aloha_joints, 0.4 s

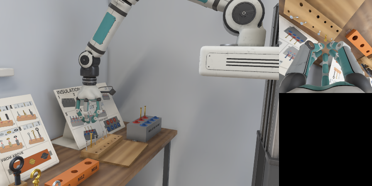R joints -1 57 91 0 32 -69, 631 12 160, 0 0 -100, 35 94 0, 22, tips 0 -19 146, 18 -6 147, 11 15 146, -12 15 146, -18 -6 147. Torso joints 864. Base. Camera 99 858 432, 34 -93 -15, -94 -35 3
[-0.019, 0.992, 1.580, 0.004, 0.564, -1.199, 0.14, 0.000, -0.019, 0.146, 0.018, -0.006, 0.147, 0.011, 0.015, 0.146, -0.012, 0.015, 0.146, -0.018, -0.006, 0.147, 0.864, 0.000, 0.000, 0.000]

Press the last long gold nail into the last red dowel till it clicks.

[-0.012, 1.042, 1.565, 0.004, 0.529, -1.206, 0.14, 0.000, -0.019, 0.146, 0.018, -0.006, 0.147, 0.011, 0.015, 0.146, -0.012, 0.015, 0.146, -0.018, -0.006, 0.146, 0.864, 0.000, 0.000, 0.000]
